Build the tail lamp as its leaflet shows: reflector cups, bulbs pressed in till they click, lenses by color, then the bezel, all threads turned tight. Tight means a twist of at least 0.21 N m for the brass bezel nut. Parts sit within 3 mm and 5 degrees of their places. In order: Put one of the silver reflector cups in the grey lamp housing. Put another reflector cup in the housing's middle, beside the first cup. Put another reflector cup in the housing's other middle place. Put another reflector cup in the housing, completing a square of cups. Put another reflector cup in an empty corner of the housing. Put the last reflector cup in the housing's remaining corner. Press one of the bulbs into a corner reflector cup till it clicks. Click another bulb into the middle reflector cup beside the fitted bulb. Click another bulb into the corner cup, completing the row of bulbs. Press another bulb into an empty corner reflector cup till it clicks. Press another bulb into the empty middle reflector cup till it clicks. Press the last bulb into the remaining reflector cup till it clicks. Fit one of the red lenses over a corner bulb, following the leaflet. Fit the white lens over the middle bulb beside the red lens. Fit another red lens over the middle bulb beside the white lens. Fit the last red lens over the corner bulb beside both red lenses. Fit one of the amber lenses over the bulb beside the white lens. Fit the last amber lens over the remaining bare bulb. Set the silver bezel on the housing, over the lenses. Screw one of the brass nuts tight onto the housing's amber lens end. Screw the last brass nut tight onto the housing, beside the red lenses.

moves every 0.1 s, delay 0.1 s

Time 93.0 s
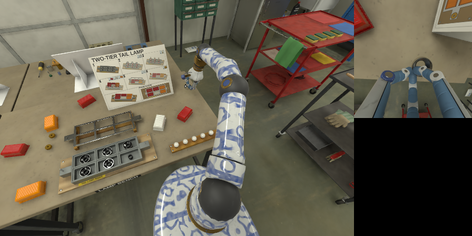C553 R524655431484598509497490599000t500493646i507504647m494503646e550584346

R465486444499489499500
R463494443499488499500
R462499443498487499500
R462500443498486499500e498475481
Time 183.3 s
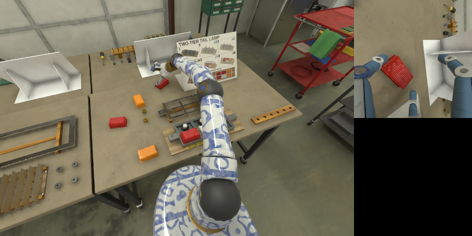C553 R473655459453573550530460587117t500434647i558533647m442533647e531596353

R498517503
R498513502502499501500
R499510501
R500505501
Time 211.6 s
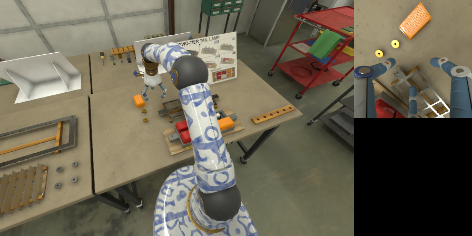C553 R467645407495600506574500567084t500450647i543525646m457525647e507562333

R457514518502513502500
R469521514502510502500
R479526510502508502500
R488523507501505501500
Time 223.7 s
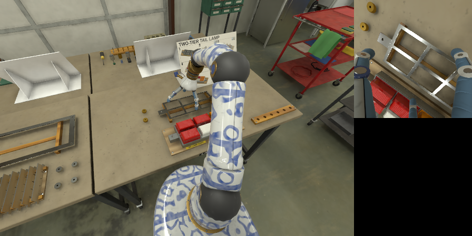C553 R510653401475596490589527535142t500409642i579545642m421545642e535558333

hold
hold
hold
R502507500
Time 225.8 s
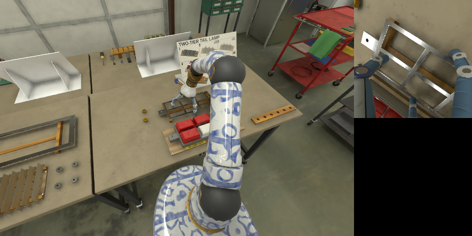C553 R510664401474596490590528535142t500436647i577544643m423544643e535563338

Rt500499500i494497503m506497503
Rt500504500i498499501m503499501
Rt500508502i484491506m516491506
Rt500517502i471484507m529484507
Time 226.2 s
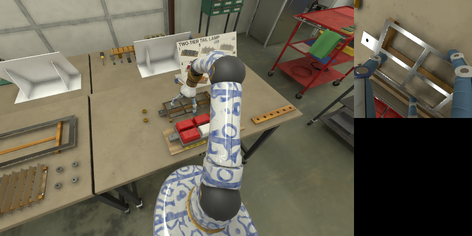C553 R511664401474596490590528535142t500433647i574542645m426542645e535563338

Rt500520501i464480507m536480507
hold
Ri465487505m535487505
Rt500502500
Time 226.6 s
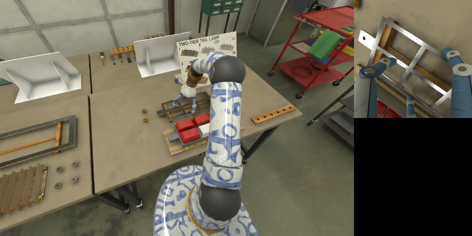C553 R511664401474596490590528535119t500453649i572531647m429531647e535563338

Rm535490505
Ri465491505
hold
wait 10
R499494500
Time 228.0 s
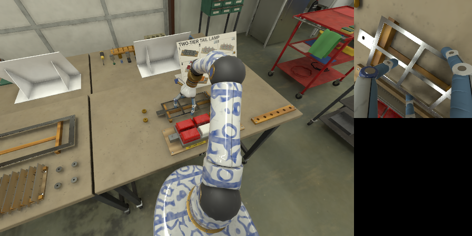C553 R510665401474596490589528535117t500455649i571530647m429529647e535563338

R499488500500500499500
R500478500
R502470499
R503464495501500498500
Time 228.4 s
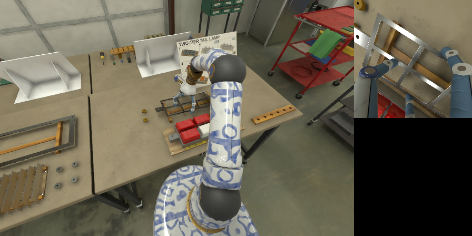C553 R510659401474596490590528535116t500455649i571529647m429528648e535562336

R505462489m535492504
R510469477501500497500
R517481468
R519491461500500498500
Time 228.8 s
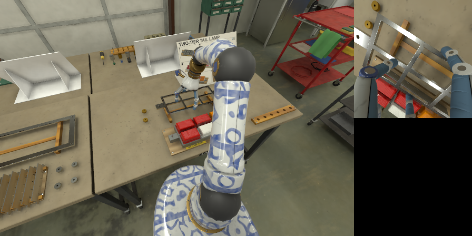C553 R513647395476597491590525535116t500455649i572529647m429528648e535553328

R519496460500500498500e507478471
R518498460e507480471
R519498461500499498500
R518497464
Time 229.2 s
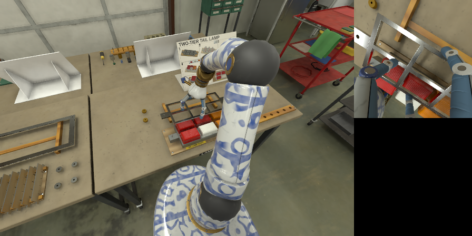C553 R521646378477597492590524535116t500455649i572529647m429528648e538543316

R516497468
R514498472
R512499475
R510501479
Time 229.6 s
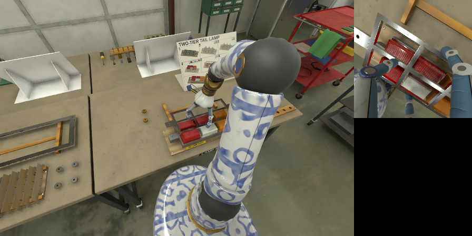C553 R527646365477597492590524536116t500455649i572529647m429528648e538537306

R507502484
R505504490
R503505494
hold
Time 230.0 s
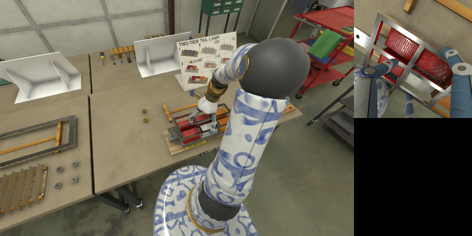C553 R530648359478597492590524535116t500455649i572529647m429528648e538536302

hold
hold
hold
R500501500501500498500
R501504499
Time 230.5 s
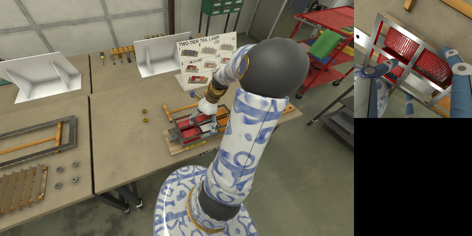C553 R530649359478597491590524535116t500455649i572529647m429528648e539536302

R501505499501500498500
R501504500
R500504500
R500503500
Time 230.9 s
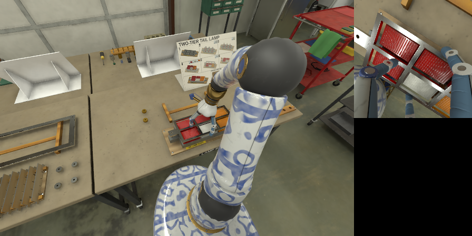C553 R530652359479597492591522536116t500455649i572529647m429528648e539536303

R500503500
R501503499
R501503499
R500502500
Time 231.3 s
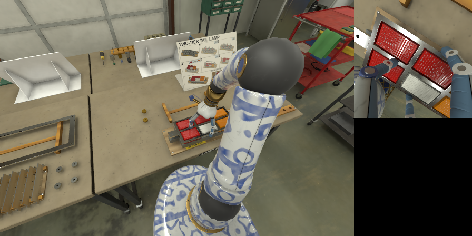C553 R530655359479597492591522536116t500455649i572529647m429528648e539537305

R500500500
hold
hold
R501499500499500502500
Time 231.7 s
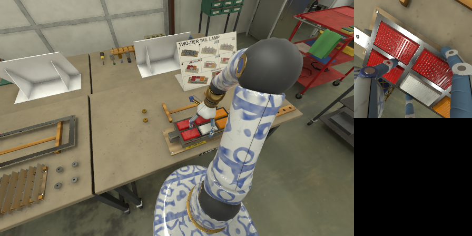C553 R530656359479597492591522536116t500455649i572529647m429528648e539538306

R502500500498500506500
R503500501497500509500
R503500501497500509500
R502503501496500509500
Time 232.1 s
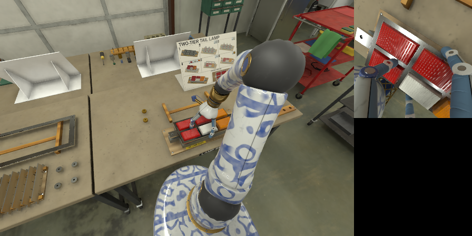C553 R530657359470595489588533535116t500455649i572529647m429528648e543539308

R502503501497500508500
R502500500499500505500
hold
R500498500
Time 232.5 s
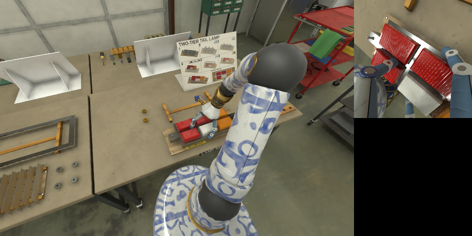C553 R531658359460591485584542534116t500455649i572529647m429528648e548543312

hold
R500500500500500500500
hold
hold
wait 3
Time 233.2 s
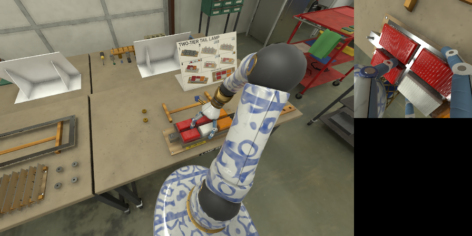C553 R531658359461591485584542533116t500455649i572529647m429527647e548543312

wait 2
R501500500499500502500
R501500500499500504500t500499500i466490505m533491504
R501500499499500503500t500488501i475495505m524496504
R500500499t500469498i493506501m506507501
R498500499t500459493i505514496m493516495
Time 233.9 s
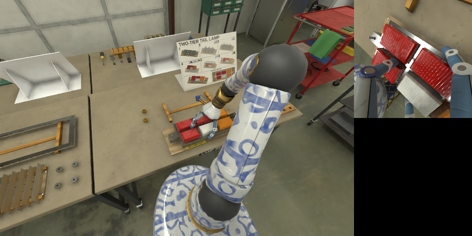C553 R531658359458589484583545533118t500452649i572528647m430526648e549544313

Rt500470493i507515495m490517494
Rt500485495i507514494m490515493
R499500499t500494497i504509496m496508496
Rt500496498i500503499m500503499
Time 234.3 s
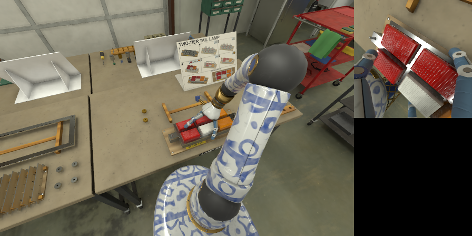C553 R530658359458589484583545533142t500412643i578543642m421543642e549544313

R498500499t500498499m502500501
hold
R499498500i499499501
R500492500
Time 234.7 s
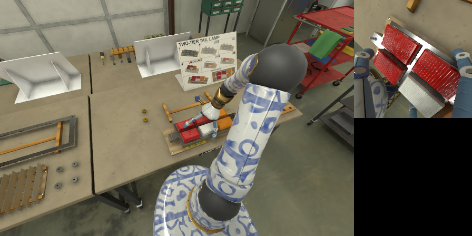C553 R530658359457589484583545533142t500409641i579546641m421546641e549543313

R501486500500500499500
R501479500503500493500
R501474500505500487500
R500475500506500485500
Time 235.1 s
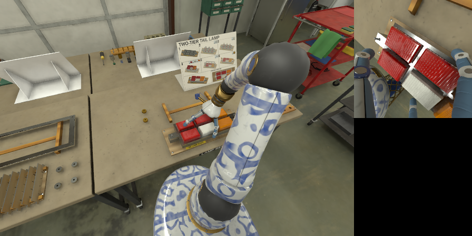C553 R530653359461591485585542534142t500409642i578546642m422546642e546540309

R501480501506500485500
R500488501504500490500
hold
hold
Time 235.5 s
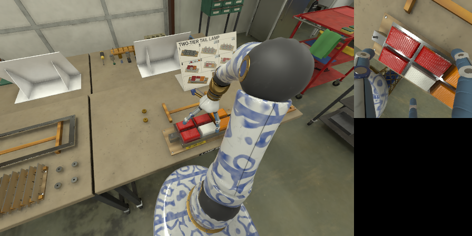C553 R531645360479598493591522536142t500409642i578545642m422546642e538534299

hold
hold
Rt500502501i499499501m501499501
Rt500504503i497498503m503498503
Rt500507504i494496504m506496504
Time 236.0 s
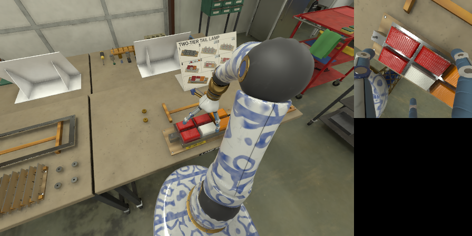C553 R531645359480598493591521536142t500410642i578545642m422545642e537534299

Rt500507504i494496504m506496504
Ri495497503m505497503
hold
hold
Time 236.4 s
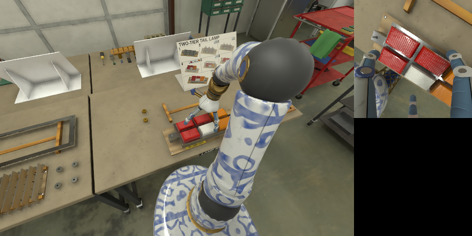C553 R531645359480598493591521536142t500418647i571541647m428541647e537534299

hold
R485498506501493500500t500503500i497499500m503499500
R469496513503485500500t500508500i493496500m507496500
R455496519505475499500t500511500i490494500m510494500
R449498522507469499500t500510500i491495500m509494500
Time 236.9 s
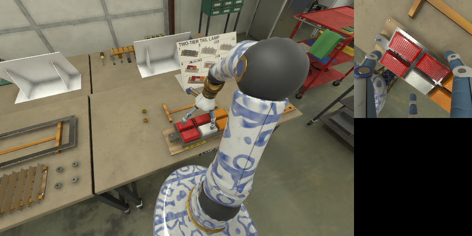C553 R525644362481598493587521545140t500422647i567539647m433539647e536535301

R448499522508465499500t500508499i491495499m509495499
R450499521508464499500t500506499i491495499m509495499
R454499520507464499500t500505500i491495500m509495500
R455500520506465499500t500506500i490494500m510494500
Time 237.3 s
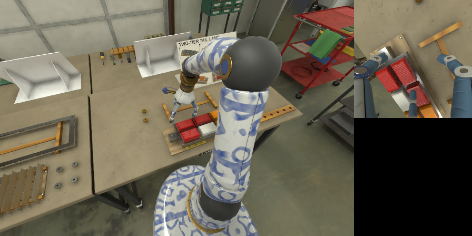C553 R504644371486599494555512583113t500434646i555532647m445532647e531538308

R456500519506464499500t500507500i489494500m511494500
R456500518506464499500t500508500i490494500m510494500
R456500518505463498500t500508500i490494500m510494500e487518525
R455501520505464498500t500509500i490494500m510494500
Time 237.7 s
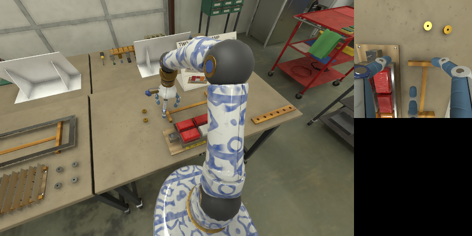C553 R486644380491600496506505600089t500442646i543525647m457525647e525544318

R455505520504464498500t500509500i490494500m510494500
R454509519504465498500t500509500i490494500m510494500
R457518518504467498500t500511500i490494500m510494500
R464526516503470498500t500512500i496497500m505497500
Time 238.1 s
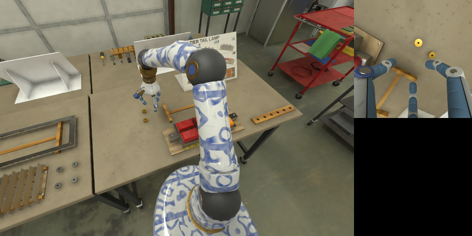C553 R467646388496600497454501589064t500453646i532518647m468518647e517555330

R474530512502476499500t500512500i496497500m504498500
R481530508502482499500t500512500
R488525505502489499500t500504499i490495497m509495497
R492519503501495500500t500501500i499500500m501499500
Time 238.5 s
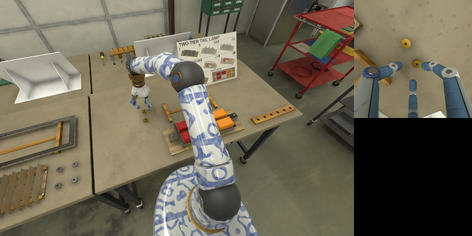C553 R454658393500600499425501566044t500468647i526514647m475515647e507568338

R496511502t500502499i497499499m502499499
Rt500511497i490494496m510494496
Rt500501501i502501501m498501501
Rt500499502
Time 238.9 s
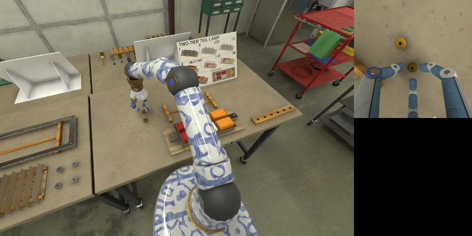C553 R452663394500600500422500563032t500473645i520511645m480512645e505572340

Rt500496502
hold
R501504501
R502513504
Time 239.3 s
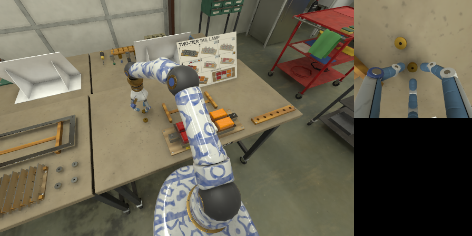C553 R452663394500600500422500563039t500472647i523513647m476513647e505572340

R502518505
R500516503
R500511500
hold
